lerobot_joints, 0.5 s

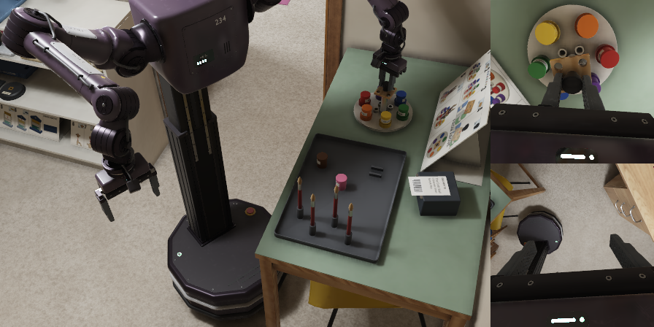R joints -11 132 8 105 -71 37 119, 425 -419 429, 0 0 -100, 0 -100 0, 110. L joints 40 102 -82 93 -48 8 0, 255 598 134, 0 0 -100, -99 -11 0, 28. Torso joints 916. Base. Camera 1310 -625 1447, -59 35 -73, 57 82 -8
{"right_j1.pos": -11.1, "right_j2.pos": 131.7, "right_j3.pos": 7.9, "right_j4.pos": 105.3, "right_j5.pos": -70.9, "right_j6.pos": 37.3, "right_j7.pos": 119.0, "right_grip.pos": 100, "left_j1.pos": 40.4, "left_j2.pos": 102.3, "left_j3.pos": -82.2, "left_j4.pos": 92.8, "left_j5.pos": -48.3, "left_j6.pos": 7.6, "left_j7.pos": 0.4, "left_grip.pos": 26, "t1.pos": 915.5, "forward.pos": 0.0, "left.pos": 0.0, "turn_left.pos": 0.0}

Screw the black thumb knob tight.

{"right_j1.pos": -11.1, "right_j2.pos": 131.8, "right_j3.pos": 7.9, "right_j4.pos": 105.3, "right_j5.pos": -70.9, "right_j6.pos": 37.4, "right_j7.pos": 119.0, "right_grip.pos": 100, "left_j1.pos": 36.7, "left_j2.pos": 102.1, "left_j3.pos": -79.2, "left_j4.pos": 92.4, "left_j5.pos": -47.9, "left_j6.pos": 8.3, "left_j7.pos": -60.4, "left_grip.pos": 21, "t1.pos": 915.3, "forward.pos": 0.0, "left.pos": 0.0, "turn_left.pos": 0.0}
